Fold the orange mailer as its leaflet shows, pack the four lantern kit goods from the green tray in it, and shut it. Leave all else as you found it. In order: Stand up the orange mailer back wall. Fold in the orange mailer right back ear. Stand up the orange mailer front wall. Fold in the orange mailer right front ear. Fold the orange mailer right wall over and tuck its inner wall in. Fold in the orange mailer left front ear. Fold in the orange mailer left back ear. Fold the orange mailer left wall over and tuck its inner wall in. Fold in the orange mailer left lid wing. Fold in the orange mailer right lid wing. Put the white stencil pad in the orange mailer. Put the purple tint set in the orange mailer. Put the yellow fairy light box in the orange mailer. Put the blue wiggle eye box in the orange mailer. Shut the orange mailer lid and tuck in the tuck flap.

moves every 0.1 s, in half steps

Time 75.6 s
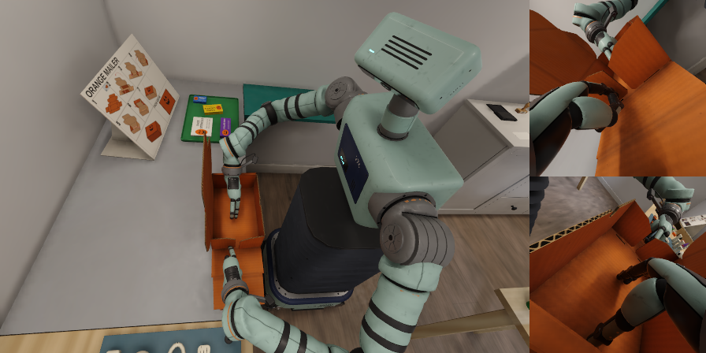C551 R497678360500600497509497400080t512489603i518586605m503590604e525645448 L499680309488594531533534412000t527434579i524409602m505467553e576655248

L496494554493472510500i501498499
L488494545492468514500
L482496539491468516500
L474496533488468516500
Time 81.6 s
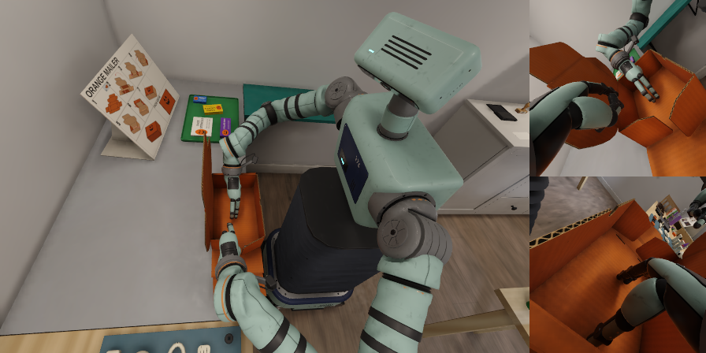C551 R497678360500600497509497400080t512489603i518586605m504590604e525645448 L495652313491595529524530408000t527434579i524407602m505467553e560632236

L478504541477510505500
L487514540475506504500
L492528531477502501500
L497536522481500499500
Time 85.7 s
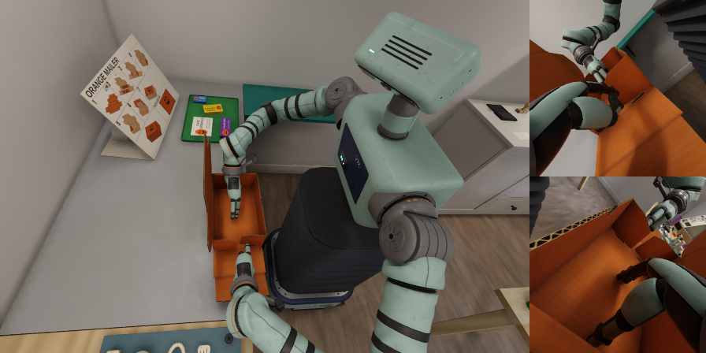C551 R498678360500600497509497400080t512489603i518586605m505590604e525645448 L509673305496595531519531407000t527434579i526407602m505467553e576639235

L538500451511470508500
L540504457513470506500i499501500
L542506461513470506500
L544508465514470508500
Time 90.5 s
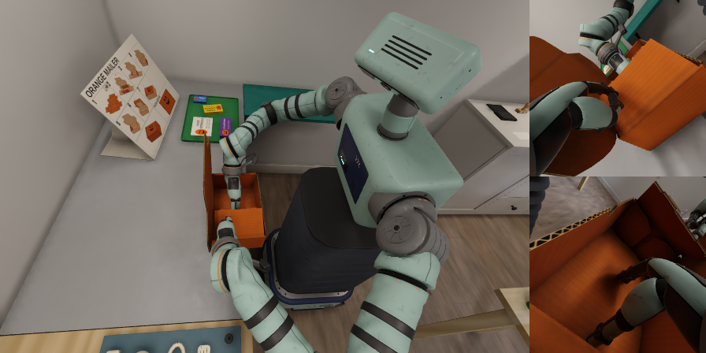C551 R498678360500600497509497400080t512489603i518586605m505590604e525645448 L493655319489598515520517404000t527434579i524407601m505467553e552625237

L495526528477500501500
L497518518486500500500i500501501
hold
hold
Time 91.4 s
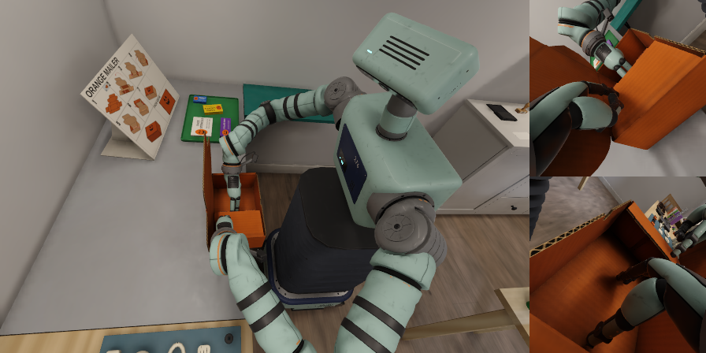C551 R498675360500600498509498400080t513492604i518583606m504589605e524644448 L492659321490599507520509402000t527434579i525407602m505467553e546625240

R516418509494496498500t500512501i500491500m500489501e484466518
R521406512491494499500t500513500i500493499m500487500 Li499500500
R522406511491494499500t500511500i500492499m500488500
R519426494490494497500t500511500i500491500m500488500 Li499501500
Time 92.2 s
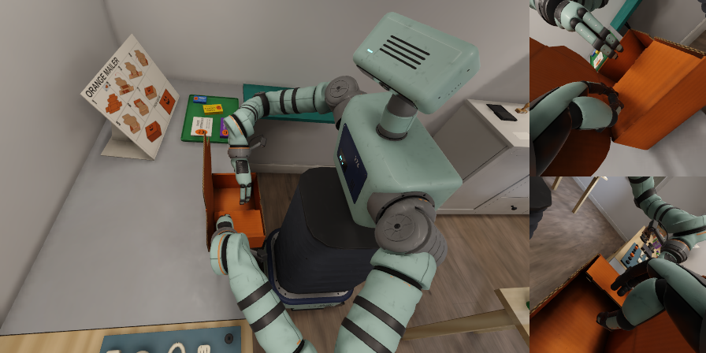C551 R504650350503599485516485403036t513514605i518562606m503563605e516634446 L492659321490599507520509402000t527434579i524407601m505467553e546625240

R512496432491496499500t500500499m500499500e488522437
R512494432491496499500t500503499i500496499m500497499e490518441 Li500502501
R510496434491496499500t500502500i500499500m500499500
R511498437491496499500t500503500i500498500m500499500
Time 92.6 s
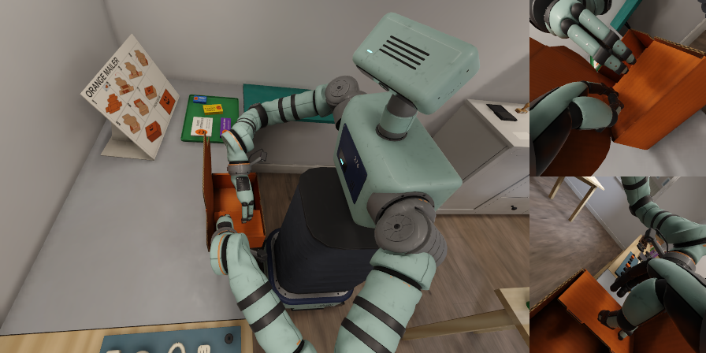C551 R506650334505598479519479404031t513517604i518560605m504561605e513638432 L492659321490599507520509402000t527434579i524407602m505467553e546625240

R509502443493498500500t500503500m500499500
R508510454494498501500t500500501i500501500m500500501
R506516467t500499500m500501500
R504512483 Li501502501
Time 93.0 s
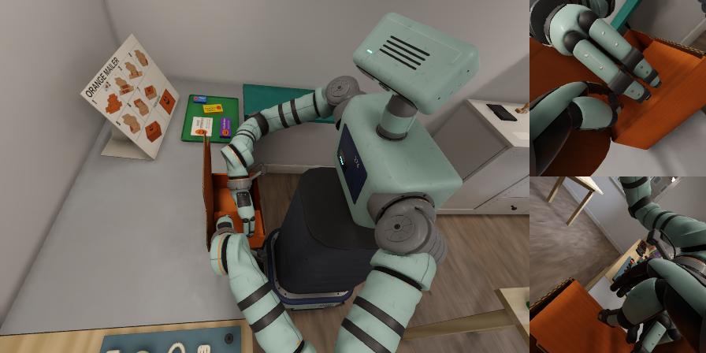C551 R507653325505597477521476405030t513518605i518561605m504561605e513640423 L492659321490599507520509402000t527434579i524407602m505467553e546625240

hold
hold
Rm500499500
R500500503
R500516503 Li500501500
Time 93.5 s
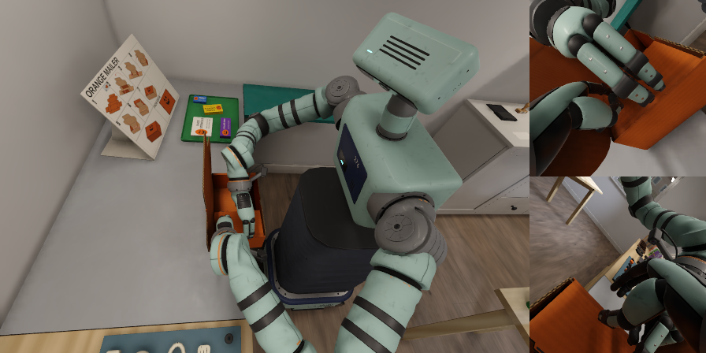C551 R507653325505597476521476405031t513517604i518561605m504561605e514641423 L492659321490599507520509402000t527434579i525408602m505467553e546625240

R502532504
R502538504 Li500502500
R502540504 L503496500500500500500i499500500
R502542504t500499501e523530499 L504492488503500500500i500499500
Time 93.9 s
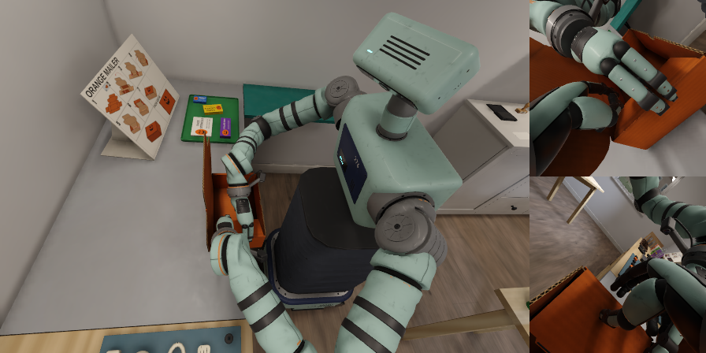C551 R507661325505597476521476405029t512519604i518561605m504561605e517645424 L492659321490599507520509402000t527434579i524409602m505467553e547625240

R500546503 L505490476507500500500
R500546503 L506494465510500503500
R500542503t500499500i500497500m500497500 L506498457510500503500
R502526501i500499500m500495500 L505500455510500503500
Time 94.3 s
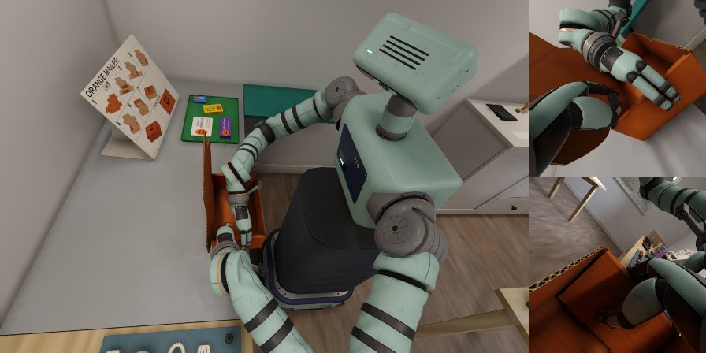C551 R507670326505597476521476405032t512517605i518562606m504561605e521651424 L493658315489599513520515403000t527434579i524408602m505467553e554624236

Rt501510498i500494499m500498499 L505502459510500503500
R502504501t503527492i499484495m500494497 L503502478
Rt505539483i499475491m500490496
R500500503502500501500t505537481i499474489m500488495
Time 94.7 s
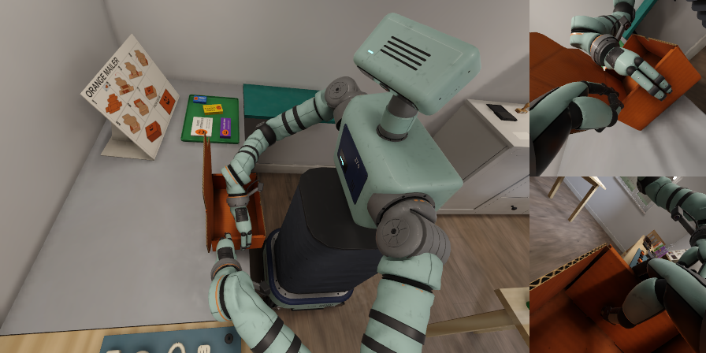C551 R507672325505597477521476405020t513524603i517557604m503557604e522651424 L494659308488597519520521404000t527434579i524408602m505467553e559625234

R502500501504500501500t505535482i499474489m501487495 L502496501
R503498500504500501500t504527485i499476489m501487495
R503494500503500502500t502522488i497477489m500490497
R503494500503500502500t502524487i496476489m500489496
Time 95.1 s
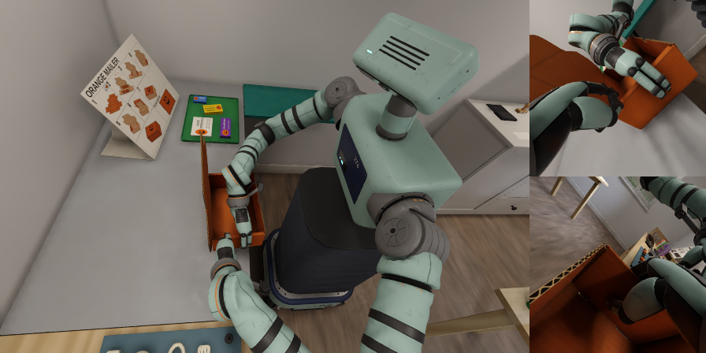C551 R507672325504598480521479404003t514535600i518551603m504551603e521650423 L494658308488598518520521404000t527434579i524408602m505467553e559625233

R501496498504500501500t503526486i499475488m500488496
R501496498504500501500t504528484m501488495
R503496500504500501500
R503498500504500501500
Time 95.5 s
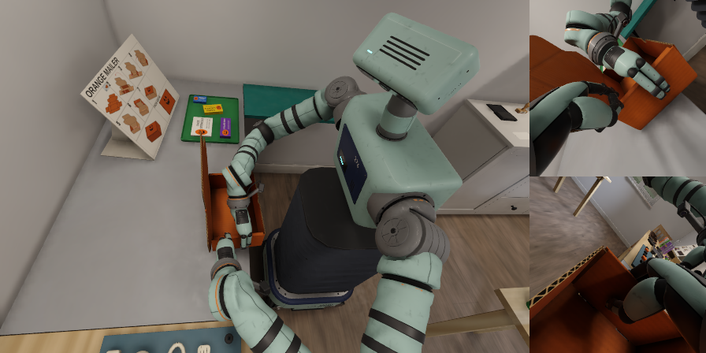C551 R507671324504599483521483404003t513534602i517549604m505550604e519648421 L494658308488598518520521404000t527434579i524408602m505467553e559625233

R503496500503500502500
R503496500503500502500
R503496500504500501500
R503496500504500501500
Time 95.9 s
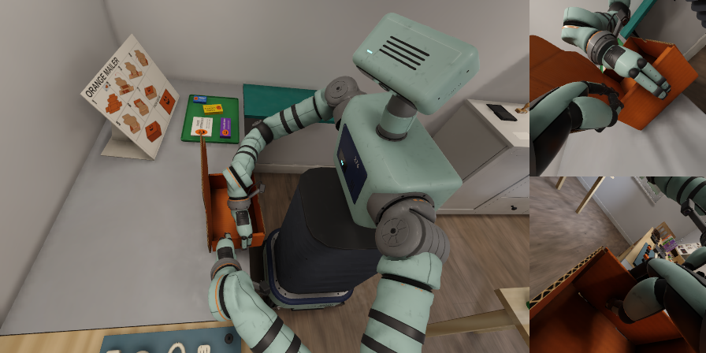C551 R507671324503599486521486403003t513534602i517549604m505550604e518647420 L494658308488598518520521404000t527434579i524408602m505467553e559625233

R503496500504500501500m499488493
R503496500504500501500
R503496500
R503496500502500501500
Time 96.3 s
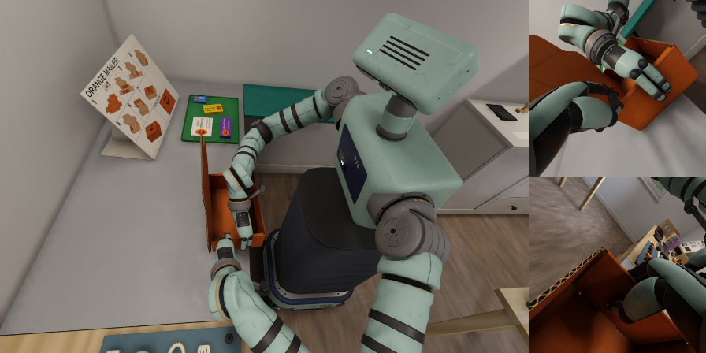C551 R508671324503599489521489403003t513533602i517549604m502549603e517646419 L494658308488598518520521404000t527434579i524408602m505467553e559624233

R502496501
hold
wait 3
L502498504
Rt503529484m502488493 L504498505
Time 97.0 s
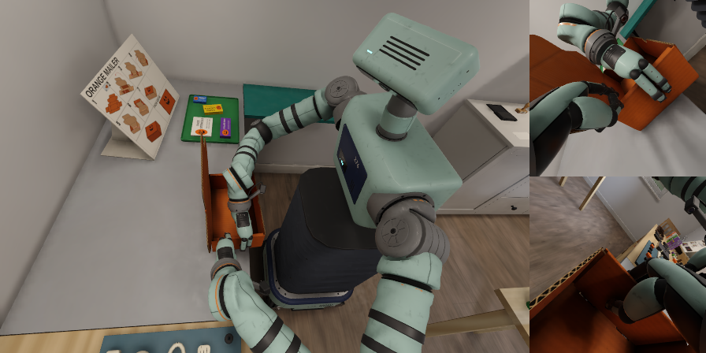C551 R508671324502599490521490403003t513533602i517549604m502549603e517645419 L494659308488598518520521404000t527434579i524408602m505467553e559625233

hold
L502496501
hold
Rt503526485i500480490
R502498501497500500500t501520490i500485493m501490494 L504502501500498500500
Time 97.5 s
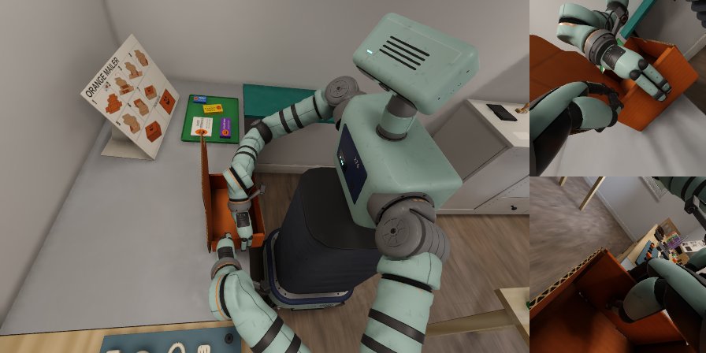C551 R508671324502599490521490403003t513533602i517549604m503549603e517645419 L494659308488598518520521404000t527434579i524408602m505467553e559625233

R502498501496500499500t500513495i500489496m501492496 L504508501500496500500
R503498502496500499500t499505498i501494498m500495497 L504508501500496500500
R502500504496500499500t499503499i500497499m500497498 L506510499500496500500
R500500503493500500500t499502499i500498499m500499499 L505512496
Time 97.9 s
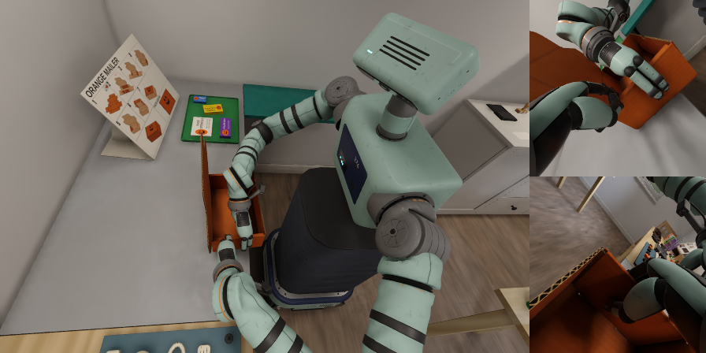C551 R508671324503599487521487403005t512532603i518549604m503549603e518647420 L495661308487597518523521405000t527434579i524408602m505467553e561626233

R500500503491500499500t500501500i500499500m500499500 L503514495
R499500504490500497500t500501500m500500501 L502516494
R499500504490500497500 L502518494i500503501
R500502503490500497500t500501500 L502516497i500505502
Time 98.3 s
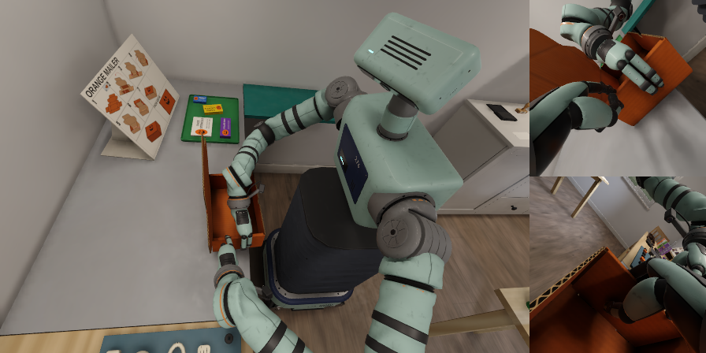C551 R508672324504598480520479404007t513531603i518550605m504550604e520649422 L495663306487597520523522405000t527434579i525400599m505467553e563627233

R500502503490500497500 Li500508504
Rt500501500i500499500 Li500511505
R500498503497500500500t500500499i500501500m500501500 Li500512505
Rt500499500i500502500m500502500 Li500513506
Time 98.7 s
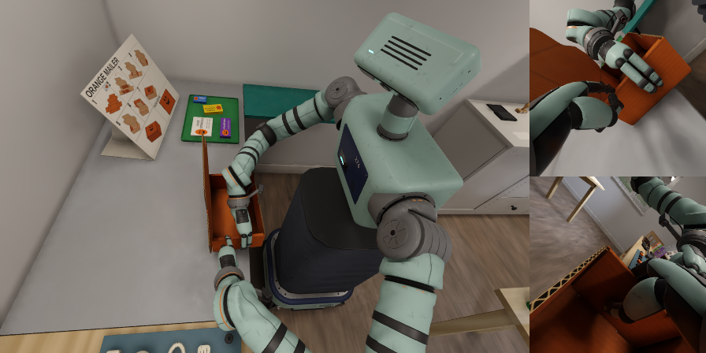C551 R508672324505597475520474405008t512530603i518550605m504550604e522651423 L495664306487597521523524406000t527434579i524399598m505467553e563628233

Rt500498500i500503500m500503500 Li500514506
Rt500497500i500503500m500503500 Li500516506
Rt500497500i500503500 Li500516506
Rt500497500 Li499517506
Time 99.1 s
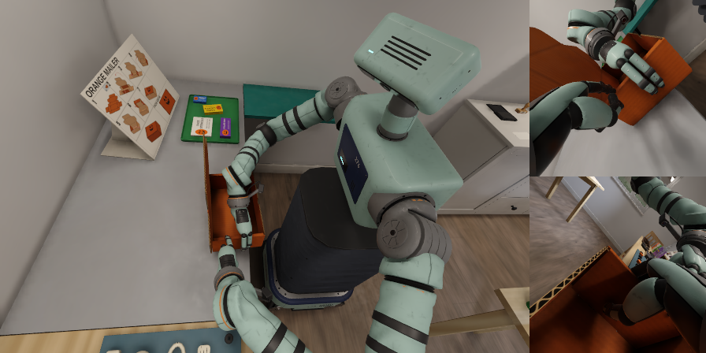C551 R508672324505597475520474405014t512527603i518554605m504554604e522651423 L495664306487597521523524406000t527434579i525400599m505467553e563628233

R500492500t500495501i500503501m500503501 Li499519506
R500460500t500490501i500508500m500509501 Li499520506
R502428501t500489501i500510500m500510501 L498510499i499521506
R502416501t500491500m500508500e469462495 L488508499i499520506
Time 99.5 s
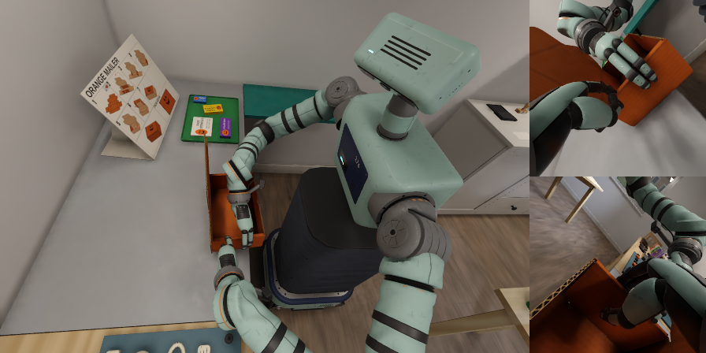C551 R508664324505597475520474405029t512519604i518561605m504561605e519647423 L495663306487597521523524406000t527434579i525403600m505467553e563628233

R497418508502500501500t500498500i500501500m500501500e470460498 L476506500493502500500i499520506
R485446541510500510500t501495500i500503500m500504500 L467506501493504500500i497520506
R474476575519502518500t501490500i500509500m500509500 L463504501493504500500i496517505
R466490589521502522500t500485500i500515500m500515500 L464504502493502500500i495518505
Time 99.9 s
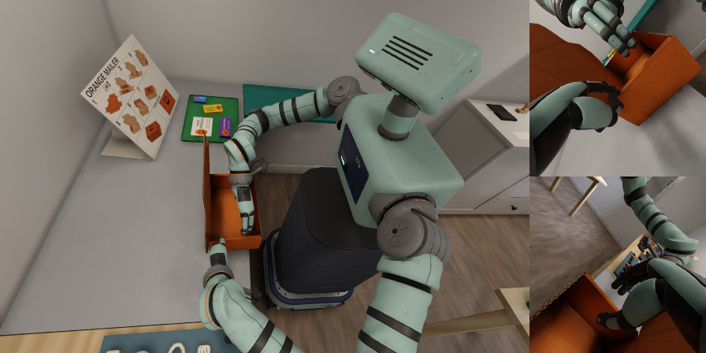C551 R505652332497598482521483404042t513512604i518567605m504567605e513638429 L489662306487597522520524405000t527434579i529409602m505467553e557629236

R466496589521502522500t500483500i500517500m500517500 L464504502493502500500i494517505
R467514570518502523500t500482499i500516499m500518500 L464502502493502500500i494515504
R468538548511500525500i500511499 L466502500493502500500i494512503
R466564527503498527500e536548518 L466502500493502500500i494510502
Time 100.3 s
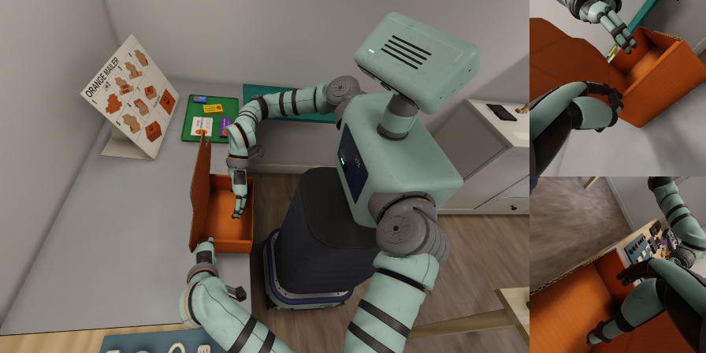C551 R497656348479598494521499402080t513491604i518587605m503588606e514635440 L481661307489597522517523404000t527434579i527415604m505467553e551629240

R466582510497496525500 L466500503494502501500i494508502
R464582502495496524500 L470494504494502501500i495506501
R464568499497496522500 L477486498496502502500i495504501
R463542496498498513500 L488478486502502501500i496501500
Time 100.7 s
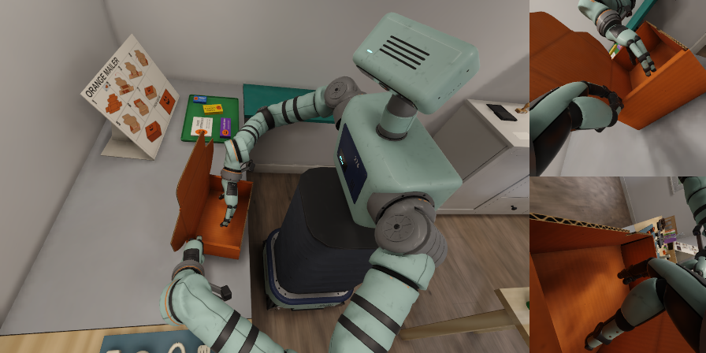C551 R488673349463592491524500403080t513489603i518589604m503590605e522647441 L475660307489597520514522404000t527434579i521420605m505467553e545628243

R463518496 L498474472508504499500i500494499
R465504497499504502500 L504482453515506496500i503489497
R468498500499506502500 L505490442519508494500i504489497
R466496500499506502500 L499496443519510494500
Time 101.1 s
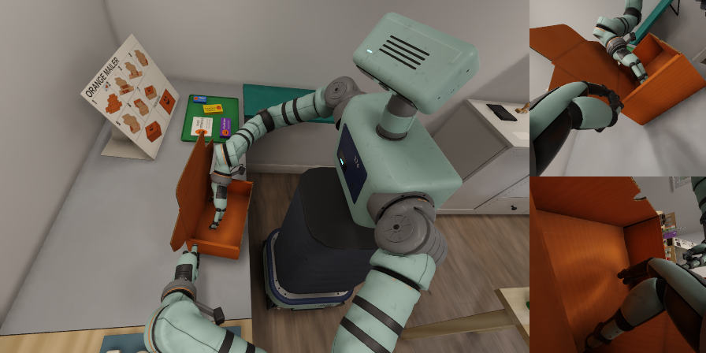C551 R479676348461591491522500403080t513489603i518589604m503590605e521647438 L475656297493595531511532406000t527434579i522411603m505467553e547627241

R463498501500506500500 L493498448520508497500
R463498501500506500500 L484498457518506498500
R463498501500506500500 L477498467517506500500e469510527
R466498503499506502500 L470500476514504500500e459514540
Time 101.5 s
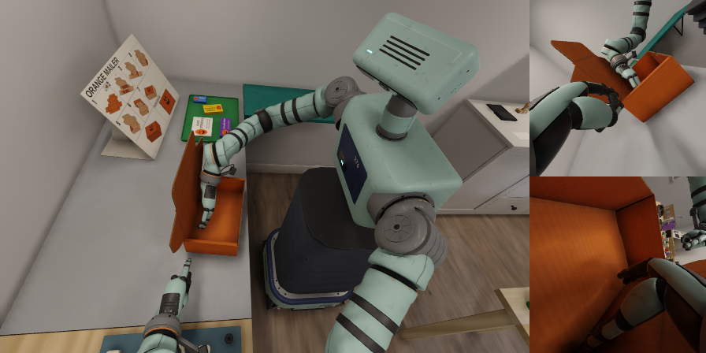C551 R471676348461592493518500402080t513489603i518589604m503590605e519645435 L471656287496589546506546411000t527434579i524408602m505467553e544629244

R476496503500506500500 L467502481513504502500e452510547
R509492509501508488500 L466500483512504504500e447500551
R540492516501510478500 L469500485510502503500e446492552
R554496521500512473500 L483498496506500502500
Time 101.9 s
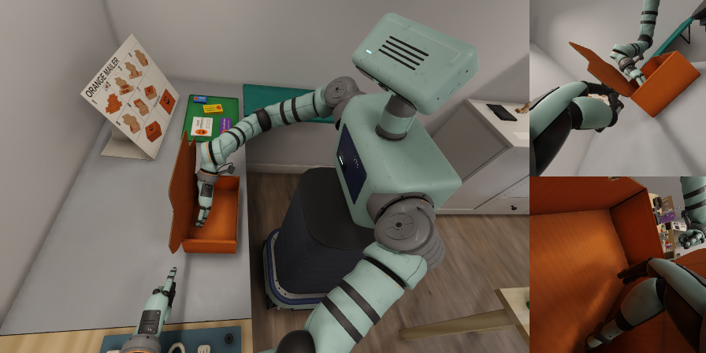C551 R472675350468595495512499401080t513489603i518589604m503590605e518644436 L463657282496583555503555417000t527434579i524408602m505467553e533629254

R555504522500512473500
R541516515501508481500 L502496504
R523526509501504488500e513518499
R512518504
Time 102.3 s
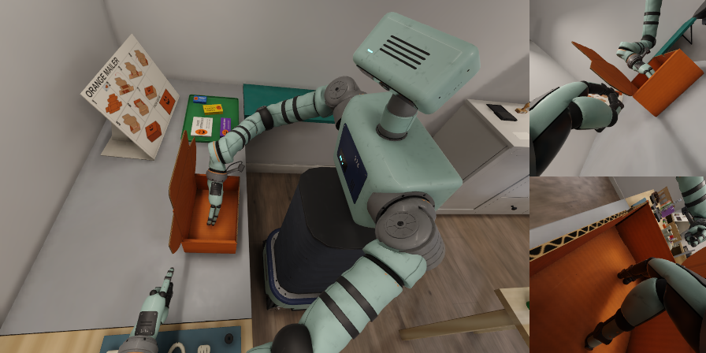C551 R480678353482598497505498400080t512489603i518589604m503590605e521646440 L462657283496583556503556417000t527434579i524408602m505467553e532629255

hold
Rm502499500
Rt504501500m503499500
Rt505501501 L497496508
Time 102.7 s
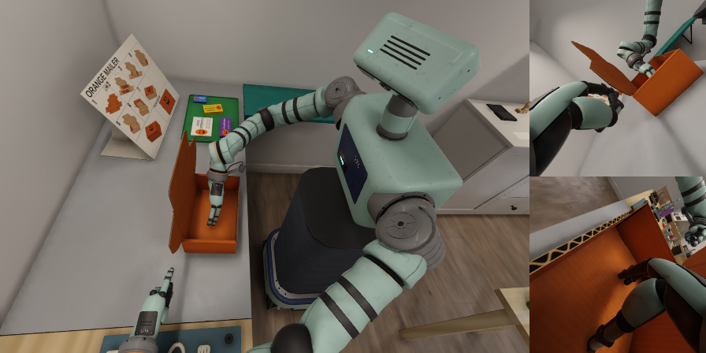C551 R481678353482598497504498400080t510488602i517589604m502590605e521646440 L462657283496583555503556417000t527434579i524408602m505467553e532629255

Ri501500500m503499501 L480490535497498500500e481504526
Ri501499500m503500500 L468486563496496502500e474514543
R502510504501500498500t503505502i500497501m502499501 L491486567500504500500e486520534
L524488556505512496500
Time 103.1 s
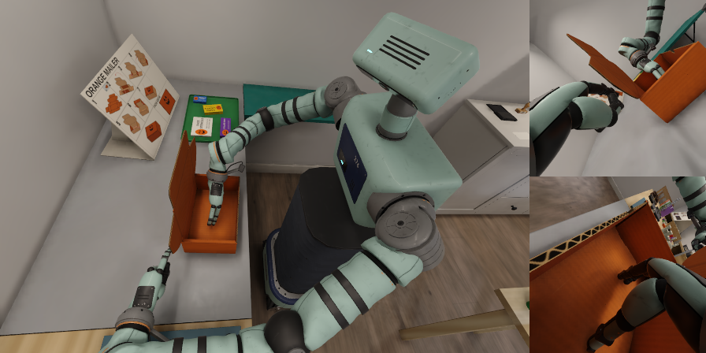C551 R481678353483598497504498400080t510489603i517588605m502590604e521646439 L459655295497583555502555417000t527434579i524408602m505467553e529632261

Rt503504502i500499501 L546494535505504496500
Rt503503501i501500500 L557498521504492498500
L560500523504484498500i501499499
Ri501498501m501498501 L556500532503478500500i503498499
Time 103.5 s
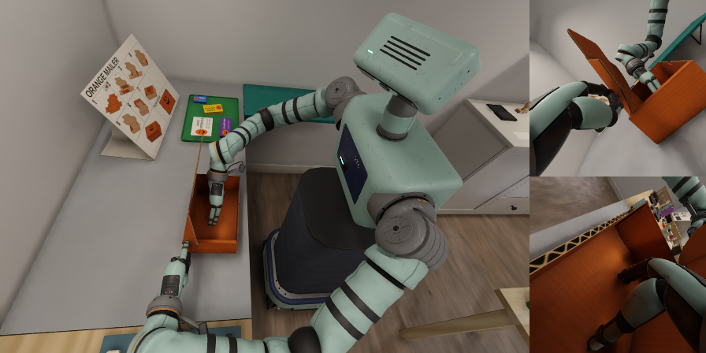C551 R481678353483598497504498400080t510489603i518589604m503590605e521646440 L471655301494582556509557418000t527434579i521411603m505467553e542642256

Rt503505502 L546500545501472498500i503496499
L535498554501470498500i504495498
L518496557502468501500i504495498
L505496555502466501500i504496498
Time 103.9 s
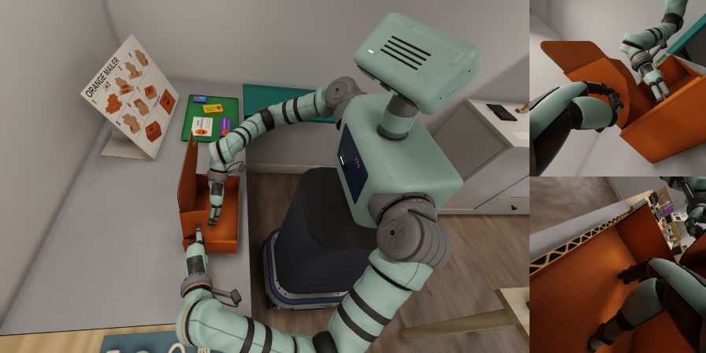C551 R481678353483598497505497400080t510489603i518588604m503590605e521646440 L476655312480582553529557423000t527434579i524409602m505467553e556653255

Rt503503502 L494498550500466500500i503496498
Ri500499500 L484498543500466500500
Rt503502501 L476496534500464500500i501497499
Rm501499501 L471496526500466500500
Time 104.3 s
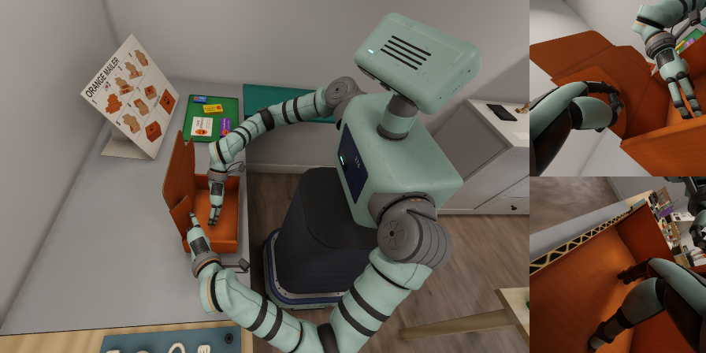C551 R481678353483598496505497400080t510489603i517587605m503590605e521646440 L472655320467582546549557434000t527434579i527407601m505467553e559658259

Ri500501500 L481496513500480503500
Rt503502501 Li499499500
hold
Li498499500
Li498500500
Li497500500
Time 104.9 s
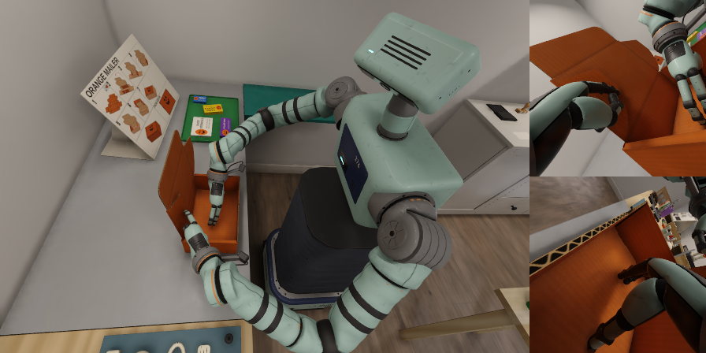C551 R481678353483598497505497400080t510489603i517589604m503591605e521646440 L470654321464582545551558436000t527434579i527407601m505467553e559659261

L503498500i497500500
L522500486500512500500i496500500e509496487
L540500472500526500500e515486472
L533500464501534498500i497501501e502478470
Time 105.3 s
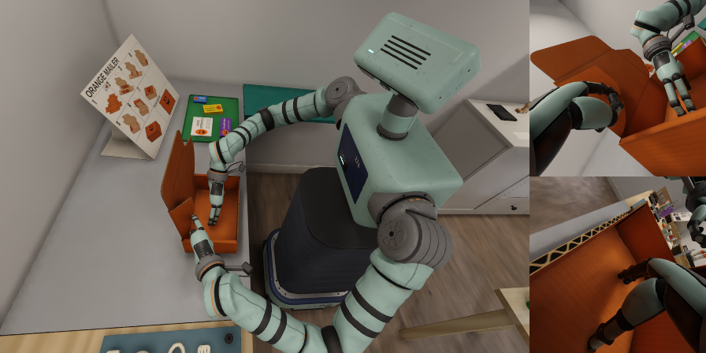C551 R481678353483598497505497400080t510489603i517589604m503591605e521646440 L476655317470582549543558430000t527434579i523407601m505467553e561658258

L519498460500536497500
L505496452498536499500
R500506503t503501500 L502496450497532498500i500499500
R500482503t503500500i500501500m501500500 L528490461487512494500i501500500
